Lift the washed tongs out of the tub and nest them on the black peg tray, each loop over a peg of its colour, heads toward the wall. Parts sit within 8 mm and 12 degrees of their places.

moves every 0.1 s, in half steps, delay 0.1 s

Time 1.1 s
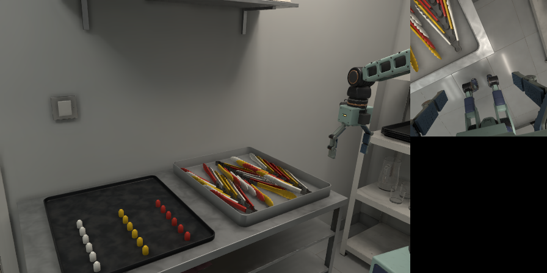C518 R630604518500600499593500536138e651510436

hold
R500496500
R500484500e500484500
R500470500e500468500
R500458500e500458500
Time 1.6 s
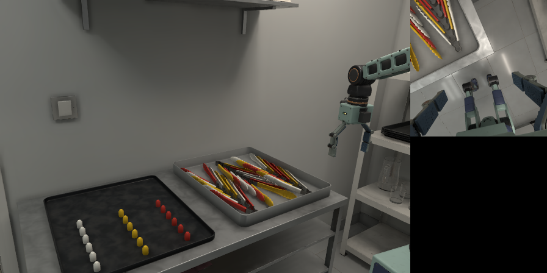C518 R630600518500600500593500537138e651506436

R500450500e501458498
R500448500e500458497
R500456500e500460500
R500460500e500460500
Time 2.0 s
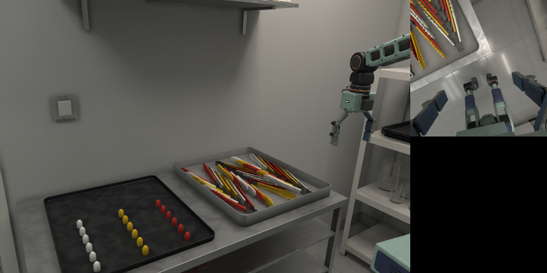C518 R630589518500600500593500537138e651497436

R500464500e499460502
R500462500e499458502
R500460500e500458500
R500460500e500460500
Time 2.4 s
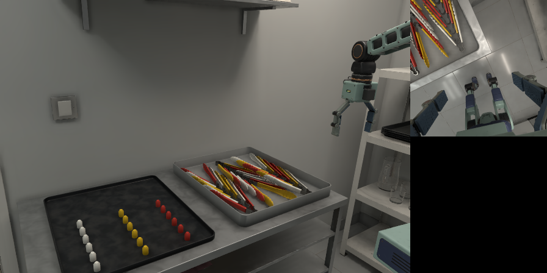C518 R630581518500600499593500537138e651488436

R500462500e502460501
R500472500e500460503
Re499476504
hold
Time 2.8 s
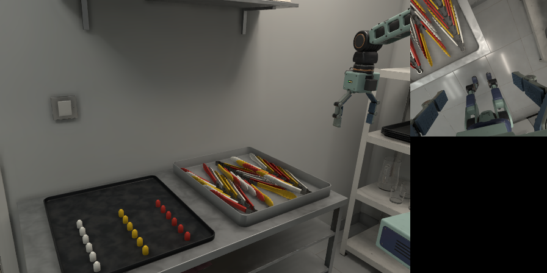C518 R630575518500600499593500536138e651481436

hold
hold
hold
R500498500
B500502500
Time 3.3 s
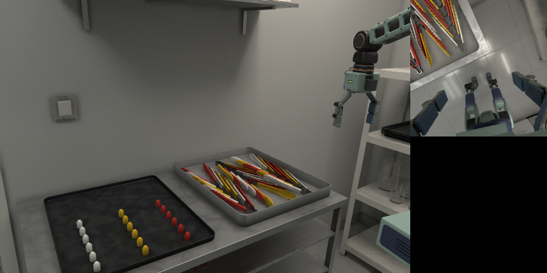C518 R630575518500600499593500537138e651481436

B501505500
B503509500
B504514500
B504518500
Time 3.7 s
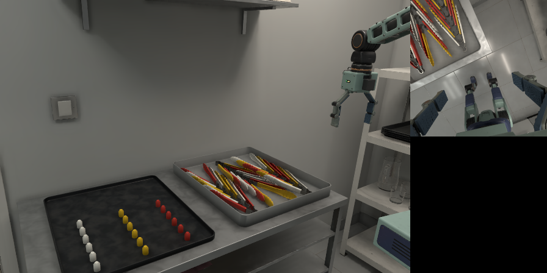C518 R626575518500600499593500537138e647481436

B505521500
B506524500
B507528500
B507531500
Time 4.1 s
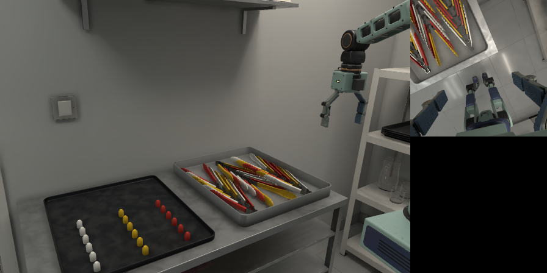C518 R616575516500600499593500537138e637481434

B508533501
B508534501
B509536500
B509537500
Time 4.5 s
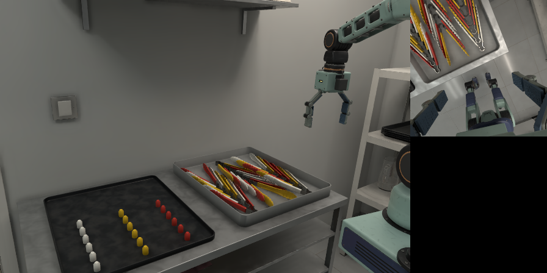C518 R600575514500600499593500537138e621481432

B509538500
B509538500
B509538500
B509538500
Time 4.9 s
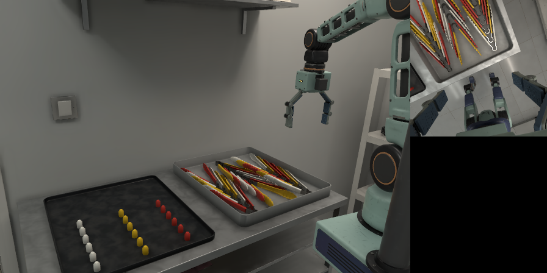C518 R583575511500600499593500537138e604481429

B509536500
B509535500
B508533501
B507530501
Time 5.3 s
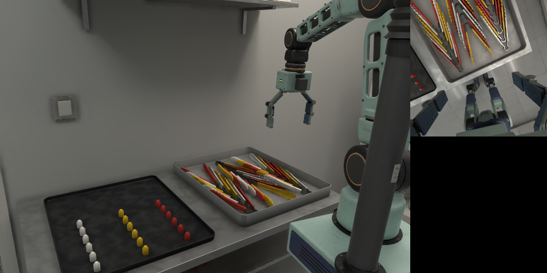C518 R567575509500600499593500537138e589481427

B507527500
B506525500
B505522500
B504518500
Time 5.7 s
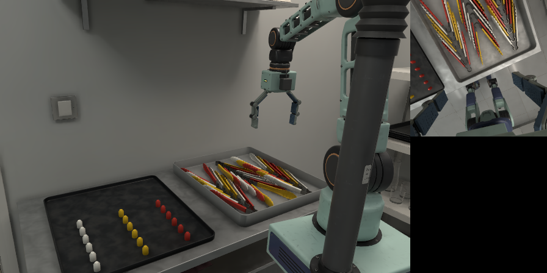C518 R555575507500600499593500537138e578481426

B504514500
B503510500
B501506500
hold
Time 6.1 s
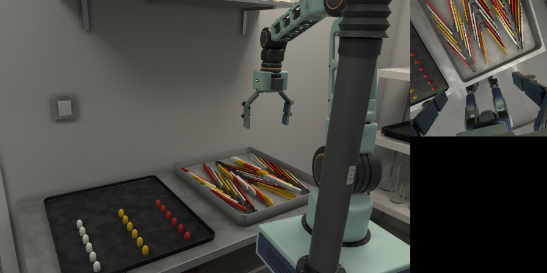C518 R551575507500600499593500537138e573481425

hold
hold
hold
hold
R512512504502498501460
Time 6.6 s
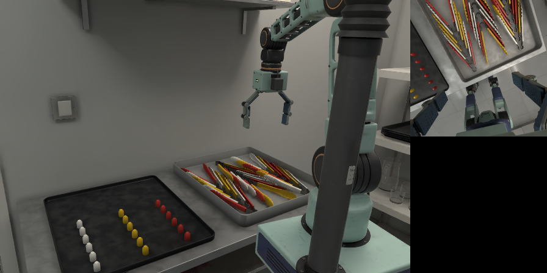C518 R552575507500600499593500537138e573481425

R525526513502498501460
R542542518503496503460
R554552526505496504460
R563562528506494502460
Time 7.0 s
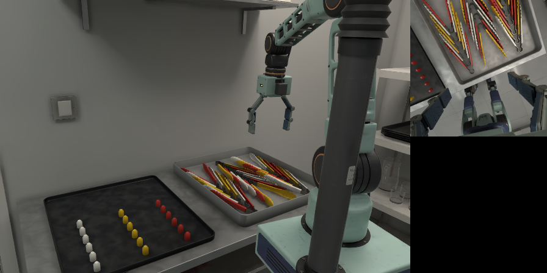C518 R558582510499600501592501539112e574481428

R569570533506494502460
R570572534506494502460
R570572534507494504474
R570570531507492504500
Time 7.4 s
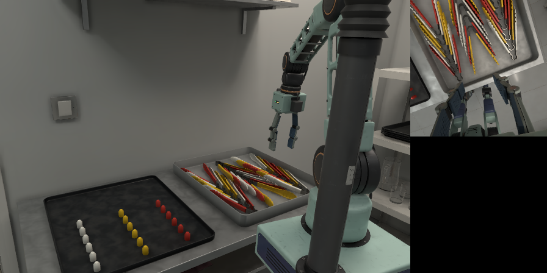C518 R573597517496600505590502543054e576484438

R570570531507492504500
R569572533506494502500
R567572532505494504500
R567574532506494505500
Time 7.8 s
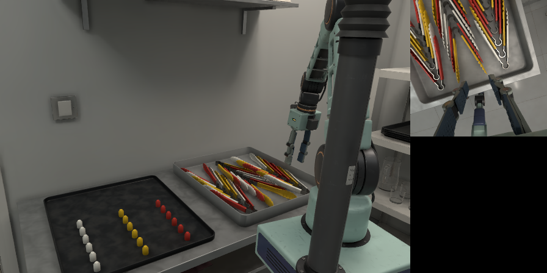C518 R588613523492599508588503548050e583490451

R566572530507494504500
R560568528506494502500
R551558523504496501500
R537544518504496501500
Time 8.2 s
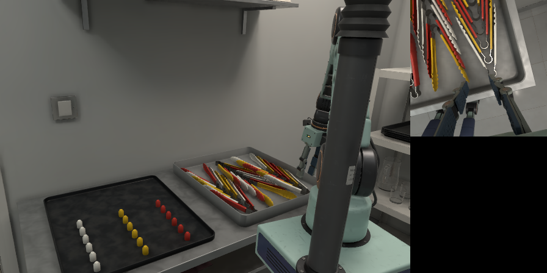C518 R601628530489599511585504552050e593498462

R524530512
R512516504
hold
hold
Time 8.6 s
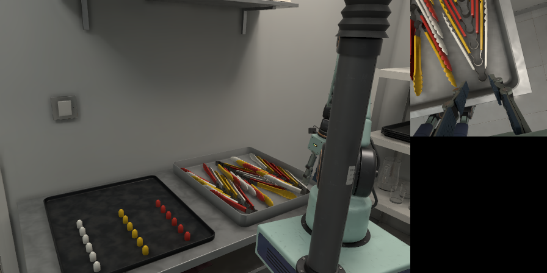C518 R606634532488599512584503554050e596501465

R500498500
hold
hold
R502520501
R505538504
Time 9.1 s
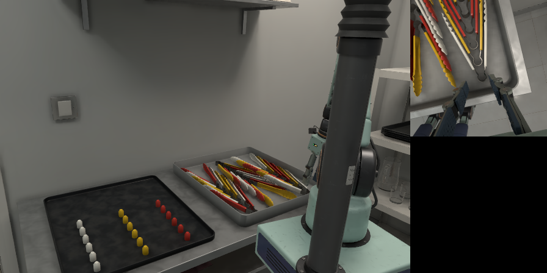C518 R606634532488598513584503554050e596502466

R505548507
R506544508502500501500
R505544504
R502538501
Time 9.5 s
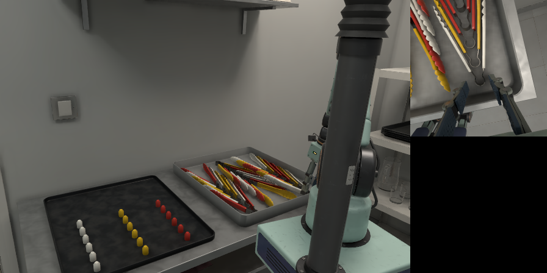C518 R607644533488598513584503554050e600508471

R498524499
hold
hold
hold
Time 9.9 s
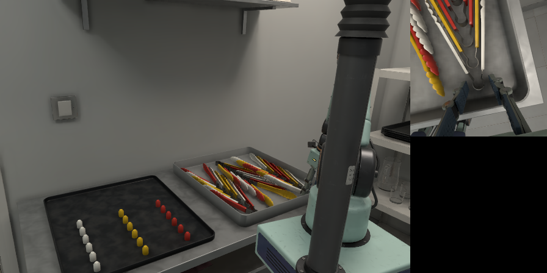C518 R607648533488598513584503554050e600509472

R500500500500500500460
R500500500500500500460
R500500500500500500460
R500500500500500500464
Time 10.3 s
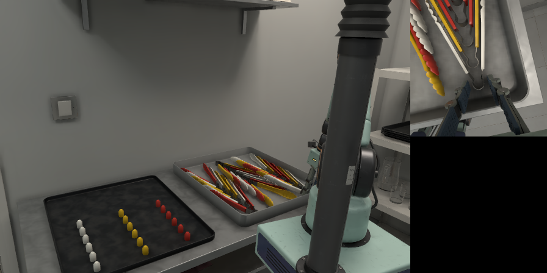C518 R607648533488598513584503554030e600509472

hold
hold
hold
hold
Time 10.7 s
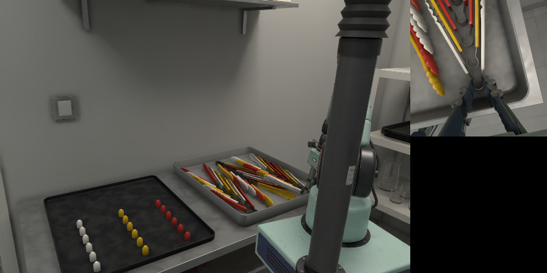C518 R607648533488598513584503554025e600509472

R500478500
R500456500
R496442499
R485440496
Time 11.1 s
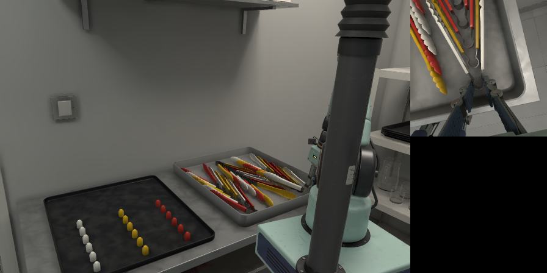C518 R607642533488598513584503554025e598505468

R456442487
R424450477
R403472473
R397488471
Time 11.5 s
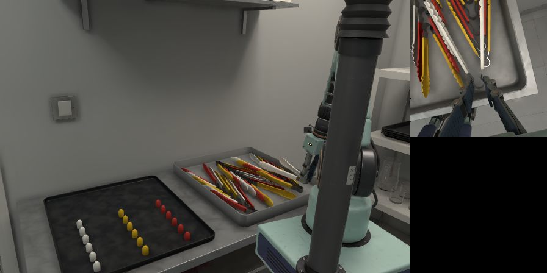C518 R595630529488598514584503553025e589496461

R394498468
R394500468499500502500
R395500471499502502500
R393500470
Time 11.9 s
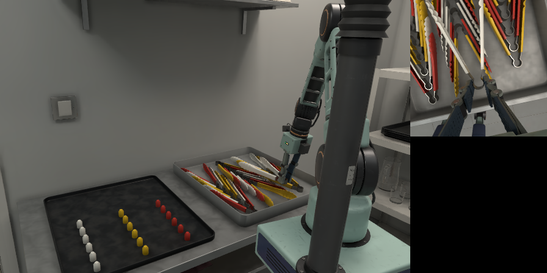C518 R572630522488598513585503553025e578493457

R394500468
R394500468
R393500470
R394500468
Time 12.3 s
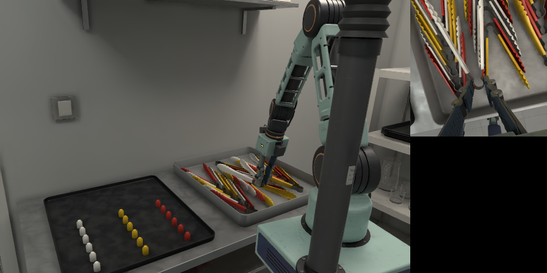C518 R549630516488598513585503553025e567491453

R396500469
R393500470500502503500
R394500468
R396500467
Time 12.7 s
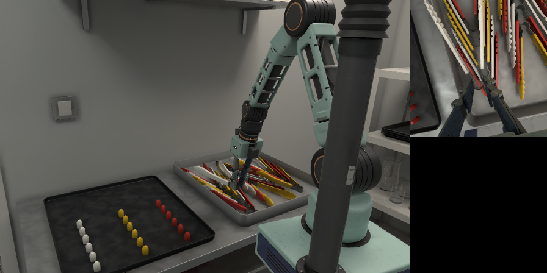C518 R526630509488598513586503552025e555492450

R394500468
R393500470
R394500468
R394500468
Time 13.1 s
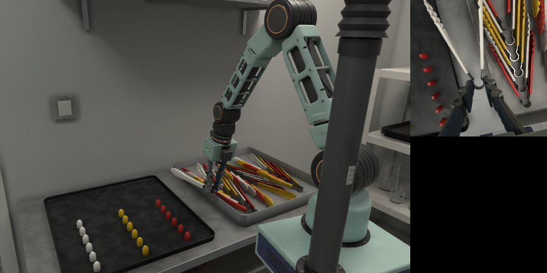C518 R501630501488598513586503552025e543494446

R394498468
R392500468
R394500468500502500500
R396500469
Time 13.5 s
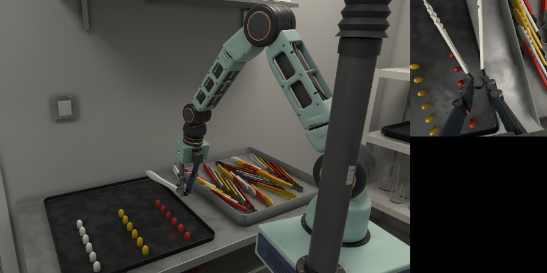C518 R481630495489598513586503552025e530499441

R394498468500500503500
R396500469500500503500e445532476
R396500469e443536475
R394500468e447540480
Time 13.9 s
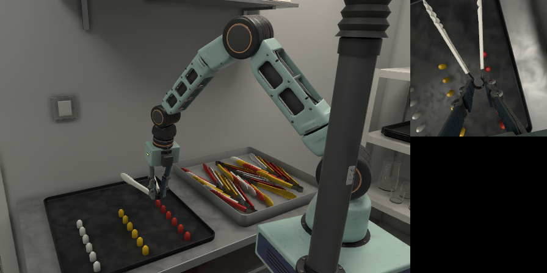C518 R458630488489599513586503551025e518506437

R396500469e450544482
R397500468e450548485
R394498468500502503500
R396500469
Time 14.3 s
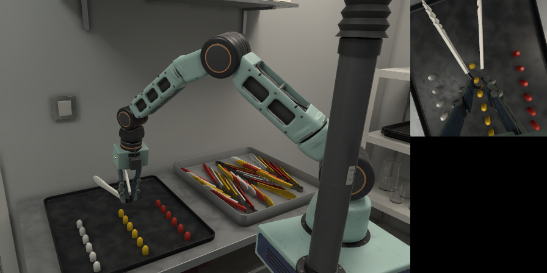C518 R435630481489599513586503551025e506517433

R396502469
R397506471
R405512474
R420520478
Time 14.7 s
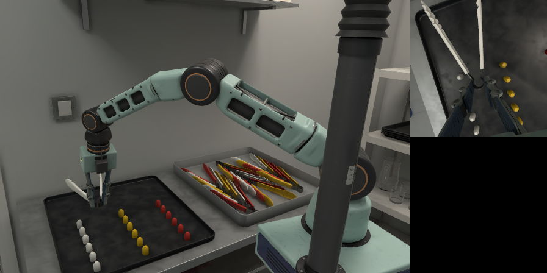C518 R413631474489599513587503550025e495536432

R446524484
R466524491
R484514497
hold
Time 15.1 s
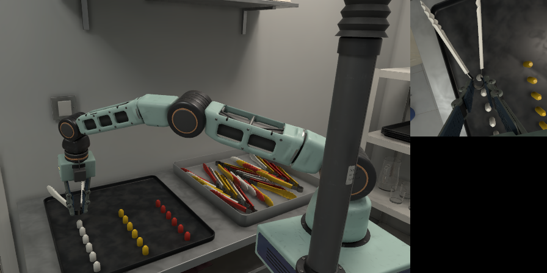C518 R402636471489598514587503550025e491549432

hold
hold
hold
R503516503501504498500
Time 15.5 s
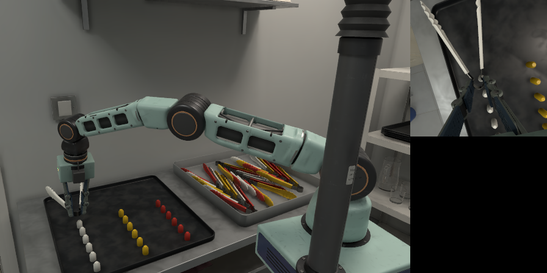C518 R402636471488598513586504550025e491549432

R505532504503506500500
R503542503
R502540501
R500536500
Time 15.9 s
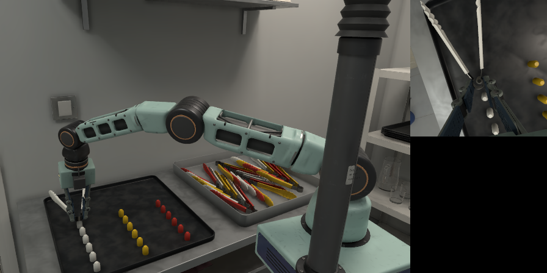C518 R403643472489598515588503548025e491552432

R500528500
R500514500
hold
R500500500
